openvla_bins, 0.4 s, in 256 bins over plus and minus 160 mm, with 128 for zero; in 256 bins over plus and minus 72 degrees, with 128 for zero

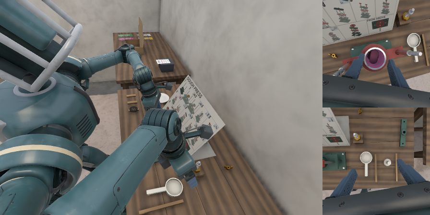R 62 173 447, 29 67 69, 42 55 -72, 92. L -11 35 726, 29 77 57, -20 63 -75, 53. Base. Camera 749, 5 -74 -67

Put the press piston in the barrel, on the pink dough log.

128 128 128 128 128 128 212 82 90 126 132 122 125 138 128 128 128
